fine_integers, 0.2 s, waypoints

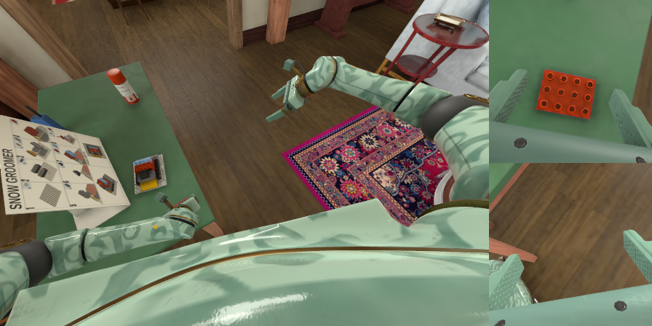R 567 -235 224, 30 57 -77, 89 -46 0, 110. L 342 177 34, 54 23 -81, 39 -92 0, 90. Base. Camera 113 -15 685, 47 -11 -88, -23 -97 0
56698,-23482,22376,-22727,-13796,-8302,11000,34150,17679,3387,-28224,-5706,-9129,9020,0,0,0

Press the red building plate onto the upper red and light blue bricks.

56691,-23475,22392,-22722,-13794,-8306,11000,34182,17675,2050,-28240,-5727,-9120,9020,2,0,-1
